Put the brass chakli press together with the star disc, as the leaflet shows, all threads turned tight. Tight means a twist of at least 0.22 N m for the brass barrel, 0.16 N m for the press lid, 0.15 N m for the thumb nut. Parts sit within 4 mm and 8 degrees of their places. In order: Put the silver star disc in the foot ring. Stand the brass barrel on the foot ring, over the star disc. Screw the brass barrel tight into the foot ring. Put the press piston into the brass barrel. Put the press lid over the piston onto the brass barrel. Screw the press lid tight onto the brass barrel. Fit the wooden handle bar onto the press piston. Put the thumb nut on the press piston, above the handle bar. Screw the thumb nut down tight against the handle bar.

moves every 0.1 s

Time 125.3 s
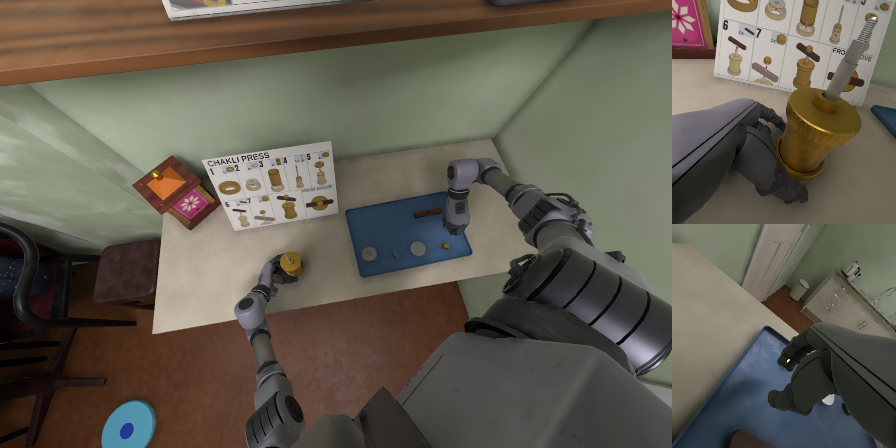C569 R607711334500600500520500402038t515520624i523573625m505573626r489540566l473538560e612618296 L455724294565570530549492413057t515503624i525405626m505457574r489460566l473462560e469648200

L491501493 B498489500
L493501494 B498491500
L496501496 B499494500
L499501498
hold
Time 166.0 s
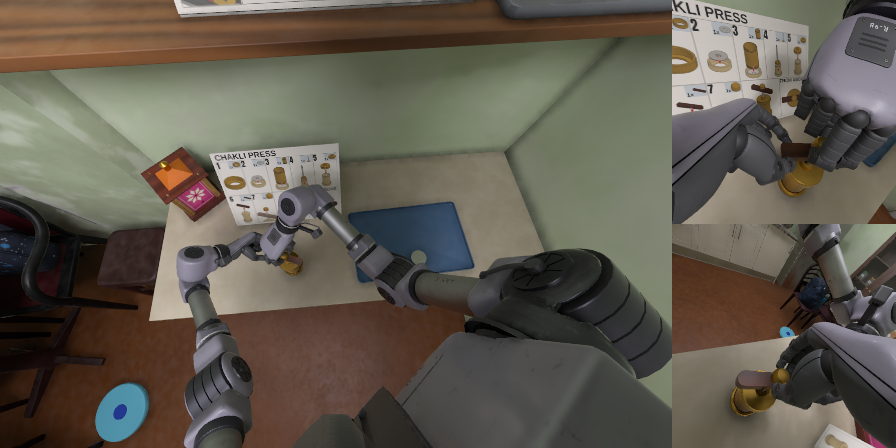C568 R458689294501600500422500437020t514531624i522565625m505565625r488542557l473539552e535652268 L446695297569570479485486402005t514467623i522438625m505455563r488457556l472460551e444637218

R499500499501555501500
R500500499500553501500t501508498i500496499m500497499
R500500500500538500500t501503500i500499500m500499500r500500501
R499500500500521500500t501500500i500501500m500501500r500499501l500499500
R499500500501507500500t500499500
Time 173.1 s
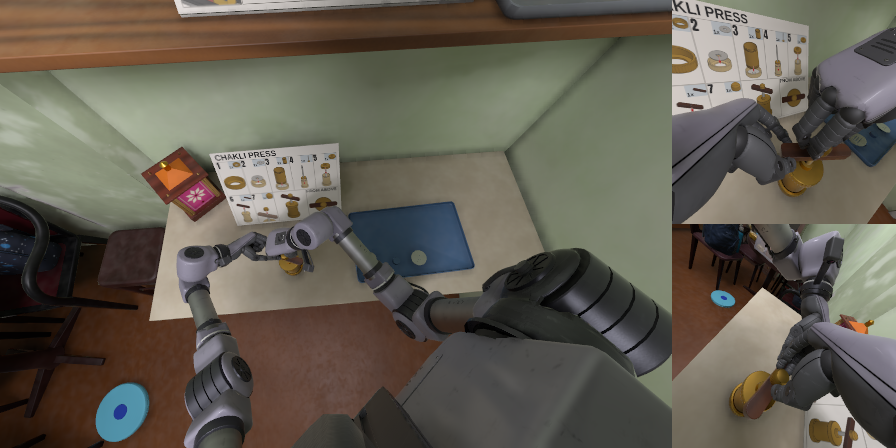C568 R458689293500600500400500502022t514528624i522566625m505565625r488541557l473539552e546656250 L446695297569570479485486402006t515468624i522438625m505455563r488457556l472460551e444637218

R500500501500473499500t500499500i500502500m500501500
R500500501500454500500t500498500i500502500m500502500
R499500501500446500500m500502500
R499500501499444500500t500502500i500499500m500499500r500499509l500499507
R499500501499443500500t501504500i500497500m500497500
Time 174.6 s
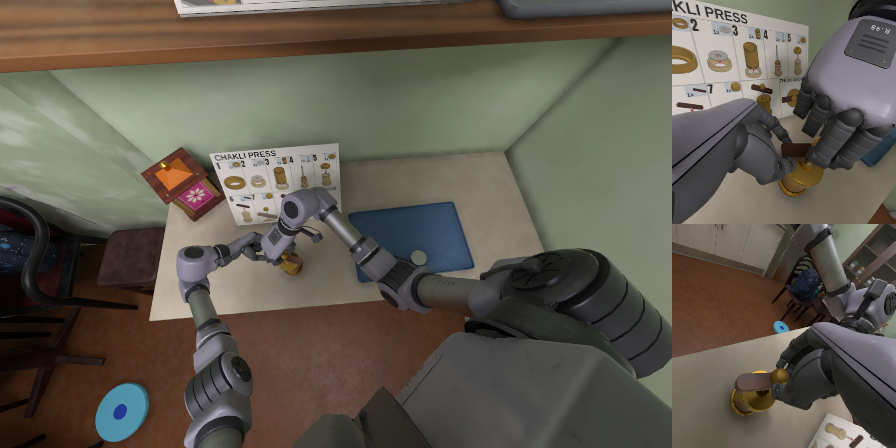C568 R458689294501600500416501446020t514530624i522566625m505564625r489540560l473537555e539653264 L446695297569570479485486402006t515468624i522438625m505455563r488457556l472460551e444637218

R500500499500553501500t502508498m500497499
R500500499500539501500t500503500i500499500m500499500r500500501l500500501
R499500500501522500500t500499500i500501500m500501500
R499500500501507500500
R500500500501494500500t500499500i500502500m500502500
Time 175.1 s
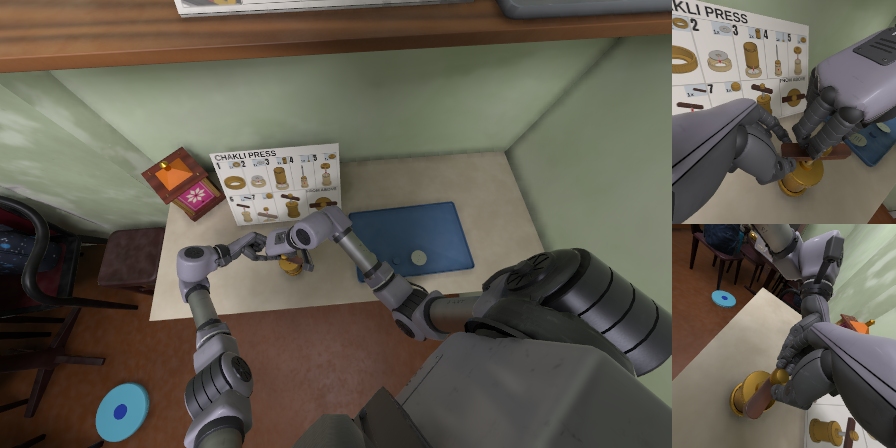C568 R458689293500600500400500502023t514528624i522566625m505565625r489540560l473537555e546656250 L446695297569570479485486402006t515468624i522438625m505455563r488457556l472460551e444637218

R500500500500473500500
R499500500500455500500t500499500i500502500m500502500
R499500502500446500500t500499499i500501500
R500500501500445500500t501501499i500499500m500498500r500500506l500500504
R500499501499443500500t501501500i500496500m500497500
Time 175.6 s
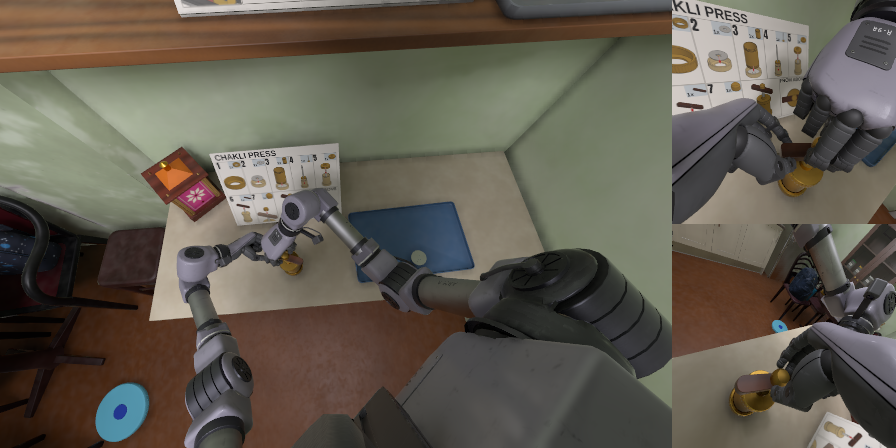C568 R458689294500600501428500431025t514527624i522568625m505567625r489540561l473537556e536652267 L446695297569570479485486402006t515468624i522438625m505455563r488457556l472460551e444637218

R499499501499447499500t501499500m500497500
R499499500499461500500i500501500m500500501
R500499499500479500500t500504499i500500499m500499499r500500499
R501500500500494499500t501509498i500497499m500496498r500500497l500500498
R500500500500506499500t501511498i500495499m500495498
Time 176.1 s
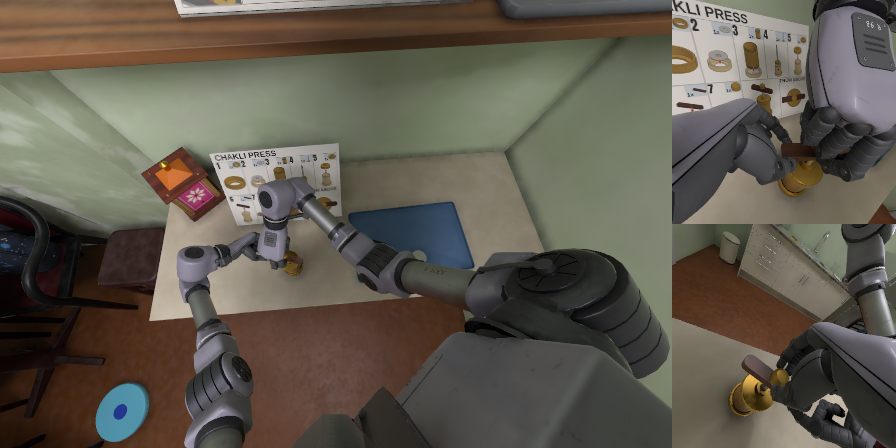C568 R458689294500600500478500403021t515529624i522566624m505564625r489540565l473537559e524645275 L446695297569570479485486402006t515468624i522438625m505455563r488457556l472460551e444637218

R500500500500526500500t501508499i500497500m500496499r500500497l500500497
R500500499500545500500r500500497
R501500499500554500500t501508498i500496499m500496499l500500498
R500500499500555501500t501509498i500495499r500500497l500500498
R500500499500557501500t501510498i500494499m500495499r500500497l500500498
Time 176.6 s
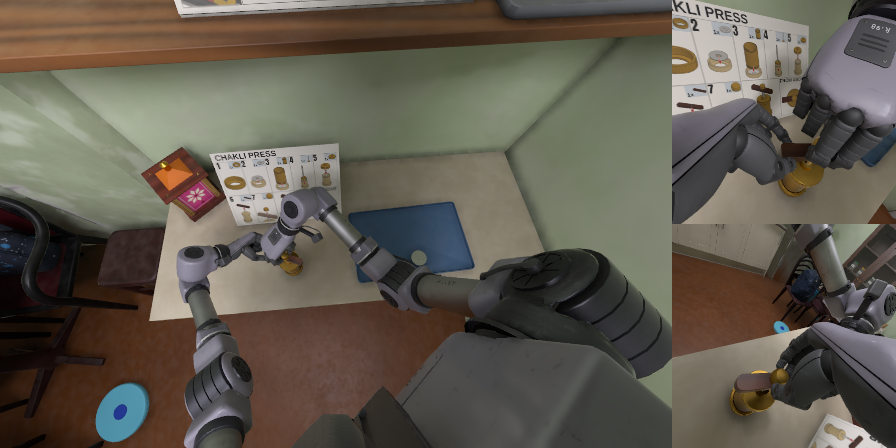C568 R458689294501600500416500446020t515529624i522565625m505563625r489540561l473537555e539653264 L446695297569570479485486402006t515468624i522438625m505455563r488457556l472460551e444637218

R500500499500554500500t501508498i500496499m500496499r500500498
R500500499500539500500t500503500i500499500m500499500r500500501l500500501 Lt506472488
R500500499501522501500t501500500i500501500m500501500r500500502
R500500500501507501500t501499500i500501500
R500501500500494500500i500502500m500501500
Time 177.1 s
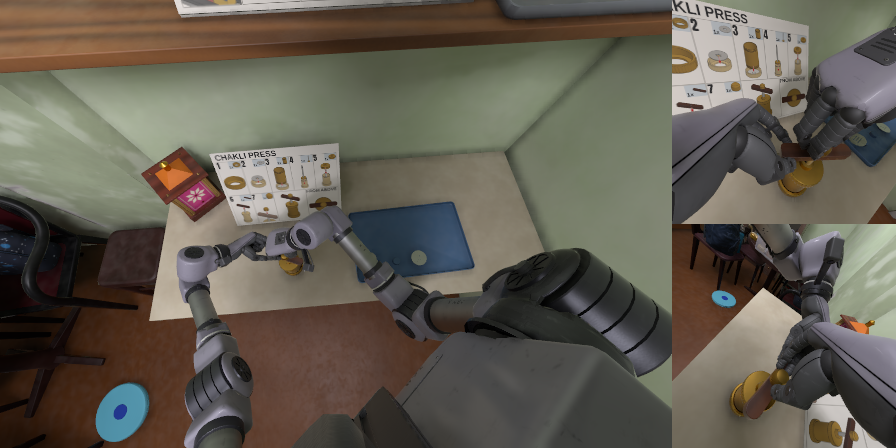C568 R458689293500600500400500502022t515528624i522566625m505564625r489540561l473537556e546656250 L446695297569570479485486402006t515468624i522438625m505455563r488457556l472460551e444637218

R499501501500473499500t500499500i500502500m500501500 Lt506471487i498530484
R499500500500454500500t500498500i500503500m500502500
R500499501500447500500i500501499m500502499
R500499501500444500500t500502500i500499500m500498500r500500505l500500504 Lt506470487i498531484
R499499501499444500500t500504500i500497500 Lt506469486i498532483
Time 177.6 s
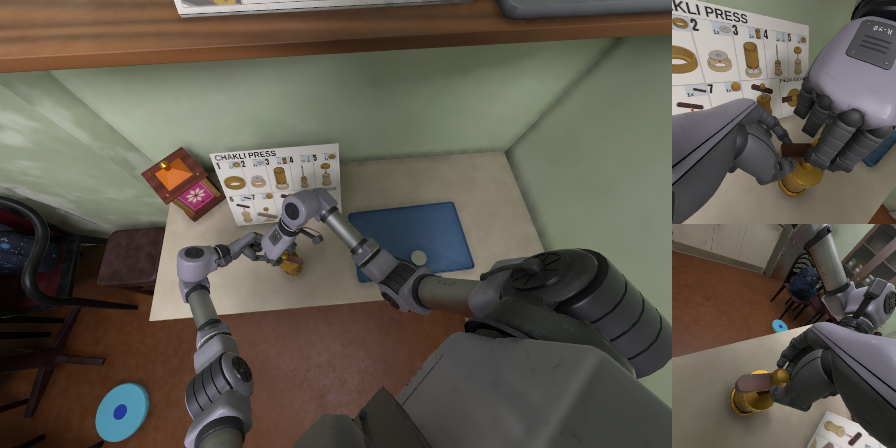C568 R458689294500600501428501431026t515526624i522568625m505566625r489540562l473537556e536652267 L446695297569570479485486402006t515468624i522438625m505455563r488457556l472460551e444637218

R499499500499447500500
R499499500499460500500i500496501m500499500
R500499500499477500500t500504499i500501500m500498499
R500500500500491499500t501509497i500498499m500496498r500500498l500500498
Rt501511497i500497498m500495498r500500497
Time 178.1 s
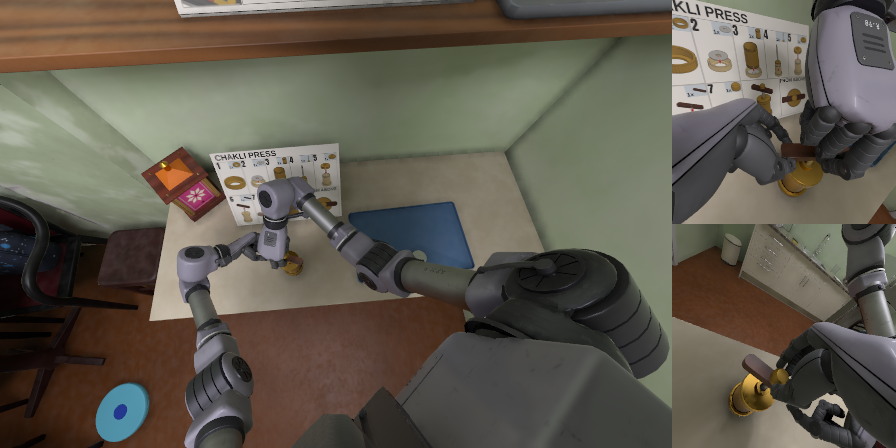C568 R458689294500600500480500402021t515530624i522567625m505564625r489540565l473538559e524645276 L446695297569570479485486402006t514468624i522438625m505455563r488457556l472460551e445637218

R500500499500500500500t500506498i500497499m500497499l500500497
Rt500507499m500496499r500500497
Rr500500497l500500498
R500499500500503500500l500500498
R500500500500509500500r500500497l500500498
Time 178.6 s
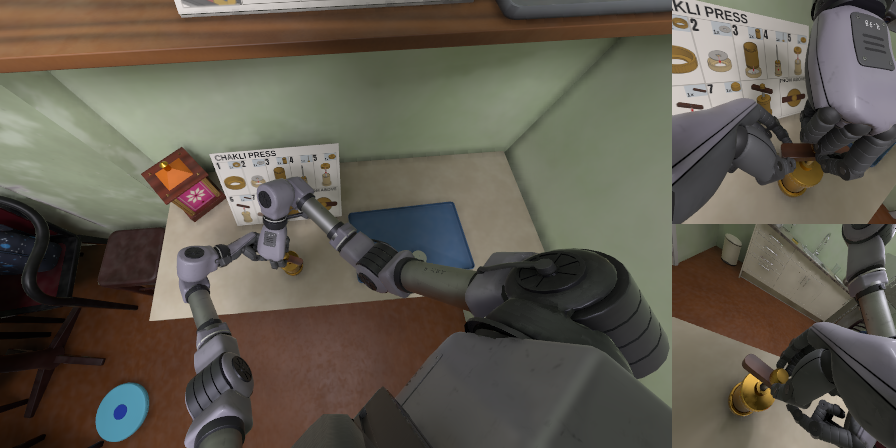C568 R458689294500600500478500402020t515530625i522566625m505563625r489540560l473538556e524645275 L446695297569570479485486402006t514468624i522438625m505455563r488457556l472460551e444637218

R500500500500527500500
R500500499500545500500t501507498r500501498l500501498
R501501499500553500500
R500501499500556500500t501508498i500497500r500501499l500501498
R500500499500556500500t502509497i500496499m500495498r500501498
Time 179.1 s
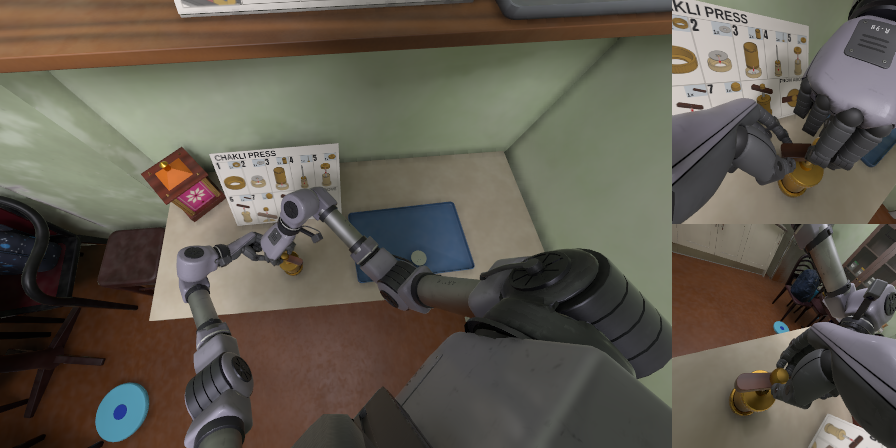C568 R458689294501600500416501446020t514530624i522566625m505563625r488541558l473539553e539653264 L446695297569570479485486402006t514468624i522438625m505455563r488457556l472460551e444637218

R500500499500553501500t501508498i500497499m500496498r500501499
R500500499501538501500t500503500i500499500m500499500r500500501
R500500499501523500500t500499500i500501500m500501500l500500501
R499500500501507500500i500501500r500499501
R500500500500494500500t501499500i500502500m500501500
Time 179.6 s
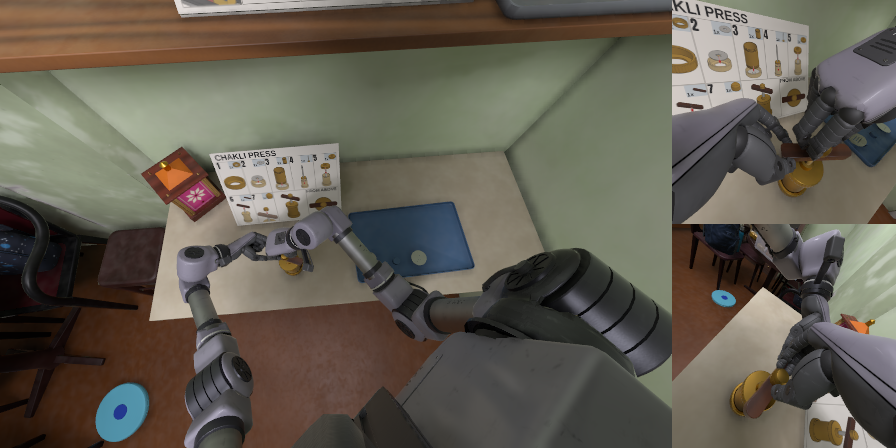C568 R458689293500600500400500502022t514528624i522566625m505564625r488541558l473539553e545656250 L446695297569570479485486402006t514468624i522438625m505455563r488457556l472460551e444637218

R500500500500473500500m500501500
R500501500500454500500t500498500i500503500m500503500
R499500502500446500500i500502500m500503500
R499499501500445500500t501503500i500499501m500498500r500499508l500499506
R499499500499444500500t501504500i500496501
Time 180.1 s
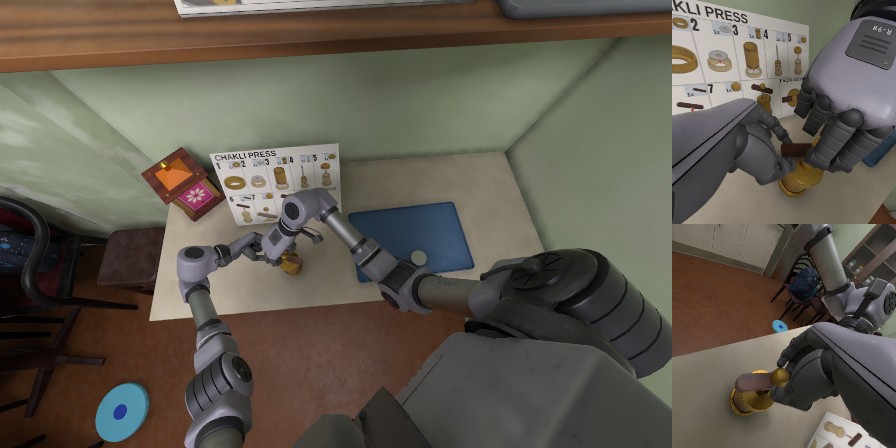C568 R458689294500600501428501431027t514527625i522569625m505567626r489540559l473538554e536652267 L446695297569570479485486402006t514468624i522438625m505455563r488457556l472460551e444637218

R499499500499447500500m500496500
R499499501499461500500t500503499i500499499m500499499
R500499500500478500500t500507498i500498499m500498499r500500499l500500499
R501500499500493499500t500509497i500497498m500497498r500500497l500500497
R500500499500506499500t500506498i500497499m500497499
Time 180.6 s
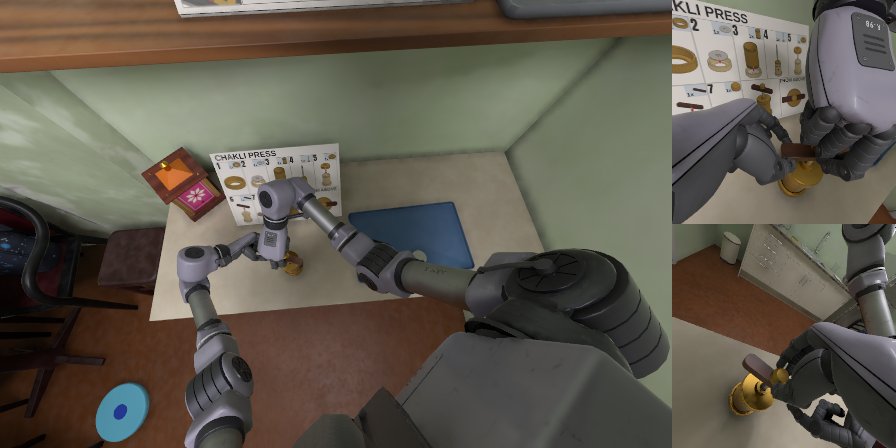C568 R458689294500600500478500402020t515530624i522566625m505564625r489540565l473538558e524645275 L446695297569570479485486402006t514468624i522438625m505455563r488457556l472460551e445637218

R500500500500527500500t500508498i500496499m500496499r500500497
R500500499500545500500t501507499i500497500r500500497l500500498
R501500499500554500500l500500498
R500500499500555501500t502509498i500496499m500495498r500500497l500500498
R500500499500556501500t501510497r500501497l500501498
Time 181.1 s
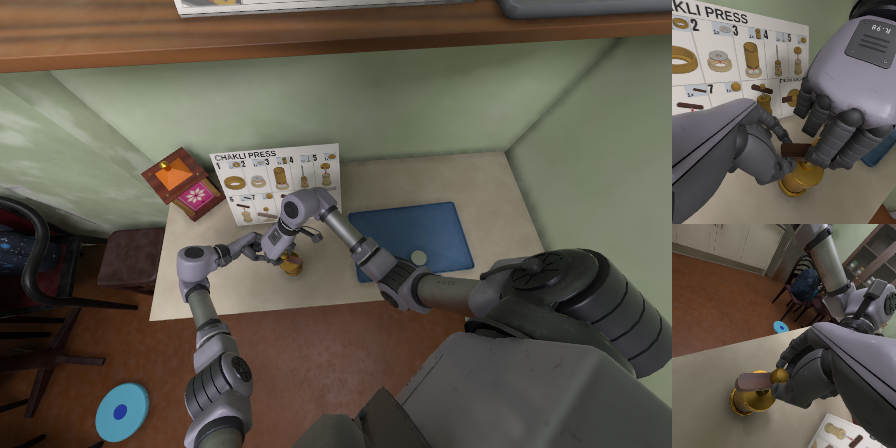C568 R458689294500600500416500446020t515530624i522566625m505564625r489540560l473538554e539653264 L446695297569570479485486402006t514468624i522438625m505455563r488457556l472460551e444637218

R500500499500553500500t501508498i500497499m500496499r500500498 Lt508470487
R500500499500538500500t500502500i500499500m500499500r500500501l500500501
R499500500501523501500t500499500i500501500m500501500
R499500500501508501500r500500502
R500500500500494500500t501500500i500502500m500502500
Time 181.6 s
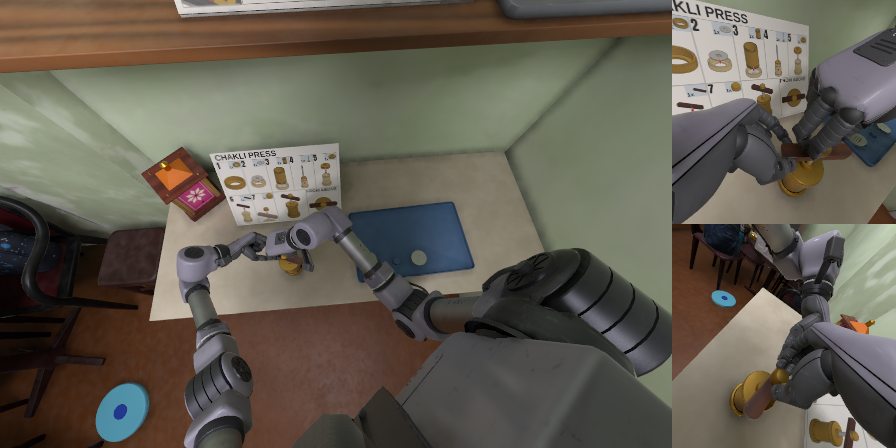C568 R458689293500600500400500502023t514528625i522566625m505565625r489540560l473538555e546656250 L446695297569570479485486402006t515468624i522438625m505455563r488457556l472460551e444637218

R500500501500473500500t501500500
R499500501500454500500t501497500i500504500m500504500
R499500501500447500500i500502500m500503500
R499499501500444500500t500501500i500498500m500498500r500500506l500500505
R500499500500444500500t500501500i500496500m500495500
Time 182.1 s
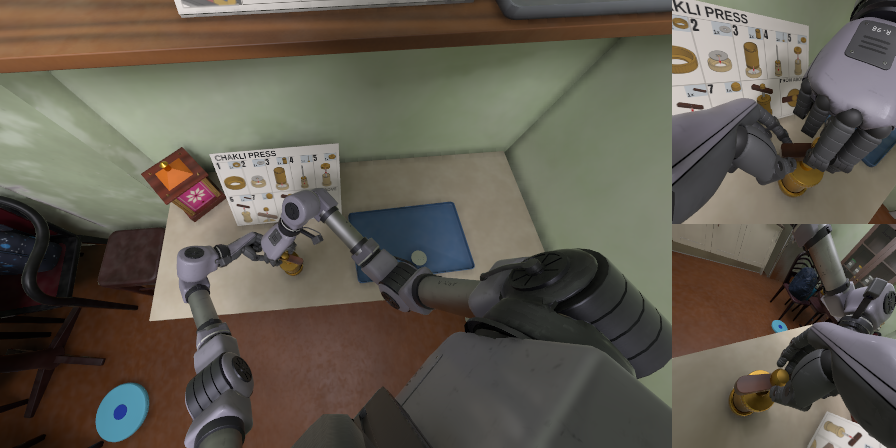C568 R458689294500600501427500431028t515526625i522569625m505568625r489540561l473538556e536652267 L446695297569570479485486402006t515468624i522438625m505455563r488457556l472460551e445637218

R500499500499447500500i500496500l500500504
R499499500499461500500t500503500i500499500m500499500r500500501
R500499500499478499500t500508498i500498499m500498499r500500499l500500499
R501500500500493499500t501512497i500496499m500497498r500500497l500500497
R500500500500506500500t501512497i500495499m500495498
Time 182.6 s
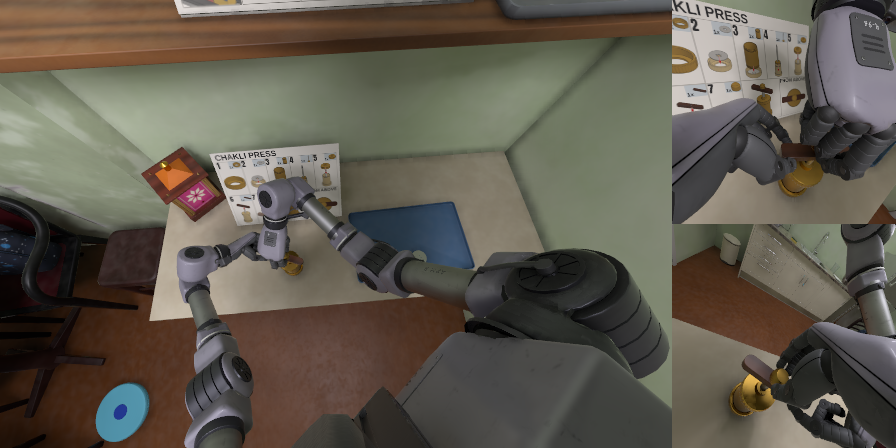C568 R458689294500600500478500402020t515530624i522566625m505564625r489540565l473538558e524645275 L446695297569570479485486402006t515468624i522438625m505455563r488457556l472460551e445637218

R500500499500527500500r500500497
R500500499500546500500r500500497l500500498
R501500499500555500500l500500498
R500500499500555500500r500500497l500500498
R500500499500556500500l500500498
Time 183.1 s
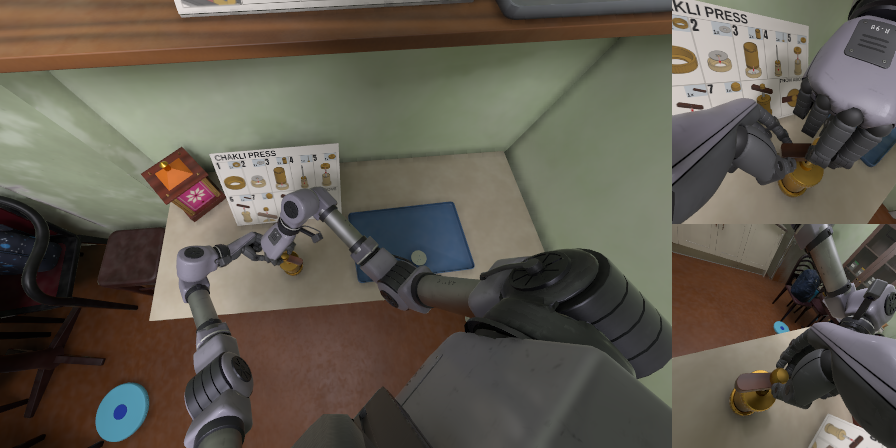C568 R458689294501600500416501446019t514530624i522565625m505564625r489540561l473538555e539653264 L446695297569570479485486402006t515468624i522438625m505455563r488457556l472460551e444637218

R500500499501554501500t501508498i500496499m500496499
R500500499501539501500t501503500i500499500m500499500r500500501l500500501
R500500499500522501500t500499500i500501500m500501500
R499500500500507500500
R500500500501494500500i500501500m500501500
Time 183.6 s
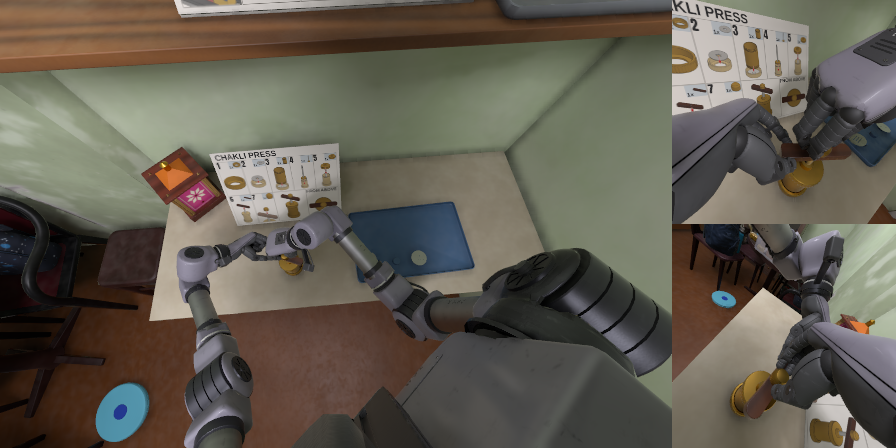C568 R458689293500600499400500502022t514528625i522566625m505565625r489540560l473538555e546656250 L446695297569570479485486402006t515468624i522438625m505455563r488457556l472460551e444637218

R499500501501473500500t501500500i500502500m500501500
R500501500500455500500t501498500i500503500m500503500
R499500502500447500500t500497500
R499499501499443500500t500501500i500498500m500498500r500500506l500500504
R499499501499443500500t500501500i500496500m500496500
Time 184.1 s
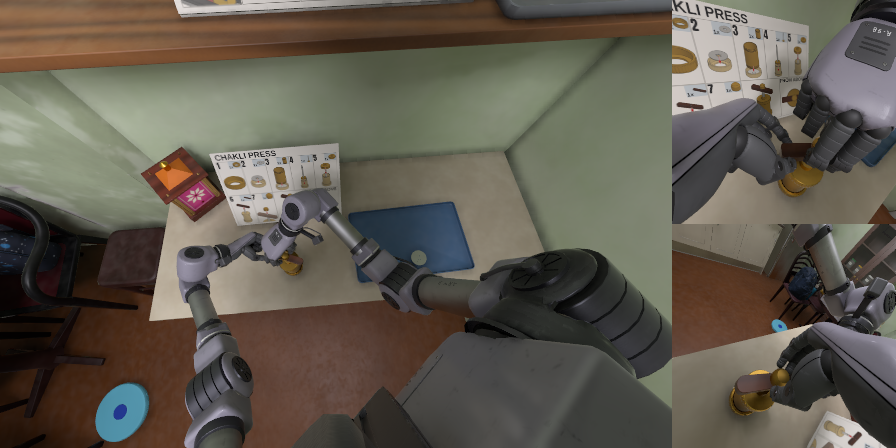C568 R458689294500600501427500431027t515526625i522569625m505567625r489540562l473538556e536652267 L446695297569570479485486402006t515468624i522438625m505455563r488457556l472460551e444637218

R500499500499447500500
R500499500499460500500t500504499i500499500m500499500r500500501l500500501
R499499500500477500500t501508498i500498499m500498499r500500498l500500499
R500499500500491499500t501512497i500496499m500496498r500500497l500500497
R500499499500497499500t501511497r500500497 Lt505470487i497531484
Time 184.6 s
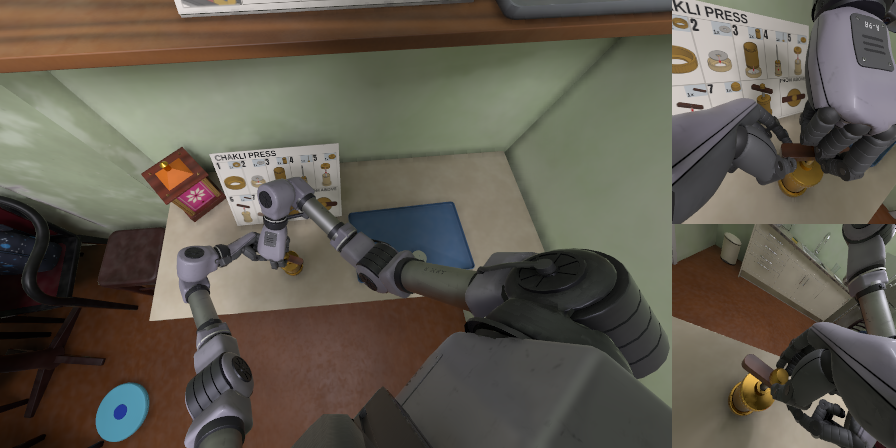C568 R458689294500600500479500402020t515530624i522566625m505564625r489540565l473538558e524645275 L446695297569570479485486402006t515468624i522438625m505455563r488457556l472460551e444637218

Ri500495499r500500497
Rm500496499r500500497l500500498
R500500500500501500500r500500497l500500498
R500500500500503500500r500500497l500500498
R500500500500509500500t500510498r500501497l500501498
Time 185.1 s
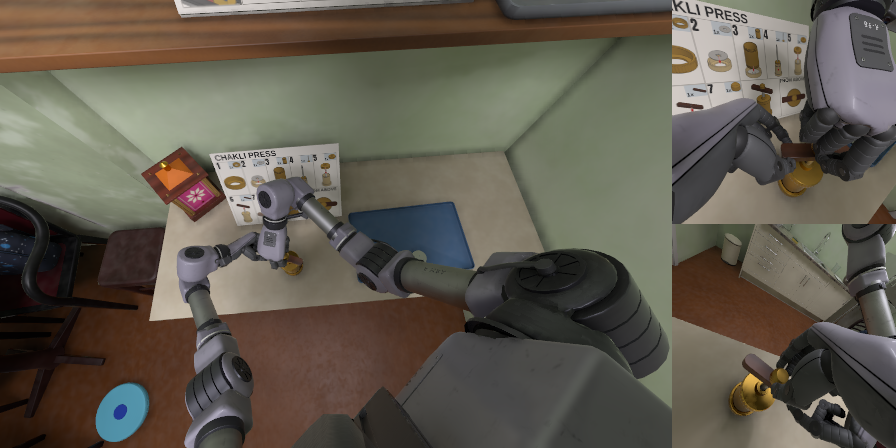C568 R458689294500600500478500402019t515530624i522565625m505564625r489540560l473538555e524645275 L446695297569570479485486402006t514468624i522438625m505455563r488457556l472460551e445637218

R500500500500527500500
R500500499500545500500m500495498r500501498l500501498
R501500499500553500500
R501500499500557501500
R500500499501555501500t502509498r500501499l500501499
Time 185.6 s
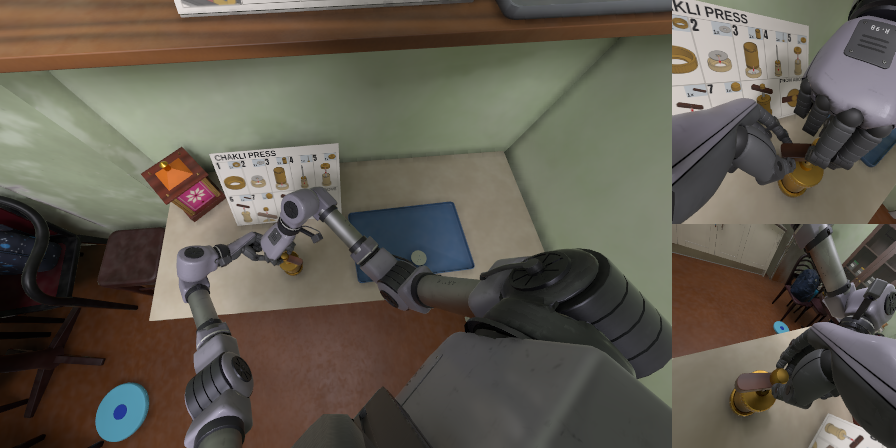C568 R458689294500600500416500446019t514530624i522565625m505564625r488541557l473539552e539653264 L446695297569570479485486402006t514468624i522438625m505455563r488457556l472460551e444637218

R500500499501553500500t502507498i500497499m500497498
R499500499500538501500t501502500i500499500m500499500
R500500500500522501500t500499500i500501500m500501500r500499501l500499501
R500500500501507500500
R499500500501494500500i500501500m500501500
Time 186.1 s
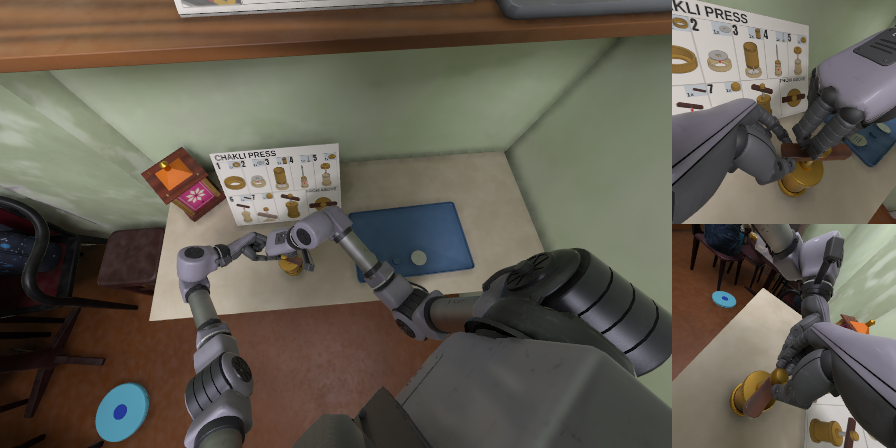C568 R458689293500600500400500502022t514529625i522566625m505565625r488541557l473539552e546656250 L446695297569570479485486402006t514468624i522438625m505455563r488457556l472460551e444637218

R499500500500473500500t500499500i500501500m500501500
R500501501500455499500t500497500i500503500m500503500
R500500502500446500500
R499499501499444500500t501502500i500498500m500498500r500499509l500499507
R499499500499444500500t501504500i500496500m500496500
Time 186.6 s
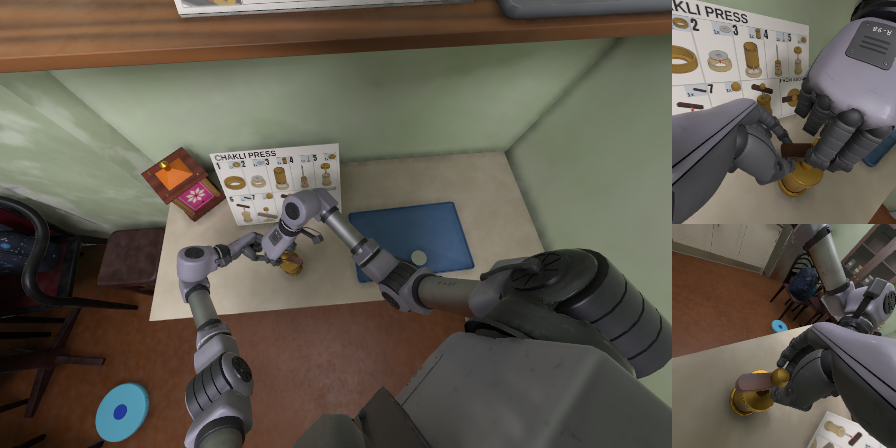C568 R458689294500600500427500431027t514526625i522568625m505567625r488541559l473538554e536652267 L446695297569570479485486402006t514468624i522438625m505455563r488457556l472460551e444637218

R499499500500446500500
R500499500500461500500t501503500i500499500m500499500r500500502
R500499500499478500500t501507498i500498499m500498499r500500499l500500499
R500500500499493499500t501511497i500496499m500496498r500500497l500500497
R500500500500506499500i500495499
